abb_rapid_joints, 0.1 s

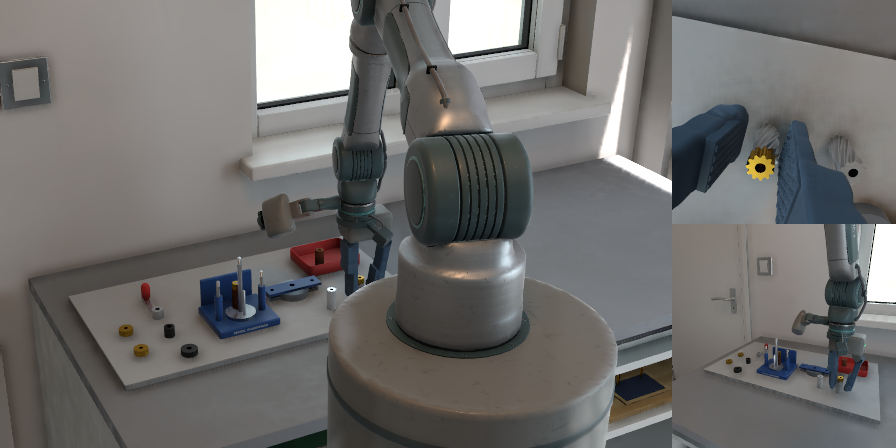R joints 17 64 93 0 23 -11, 575 -165 41, 0 0 -100, 11 99 0, 26. Torso joints 370. Base. Camera -915 680 977, 80 -43 -43, -47 -88 1
MoveAbsJ [16.9,63.9,92.9,0.0,23.2,-10.8], vmax, fine, tool0;
g_MoveTo 25.5;
Set_torso [370.3];
Set_base [0.0,0.0,0.0];

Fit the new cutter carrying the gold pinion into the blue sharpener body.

MoveAbsJ [16.9,63.8,92.8,0.1,23.4,-10.9], vmax, fine, tool0;
g_MoveTo 7.5;
Set_base [0.2,0.1,0.0];
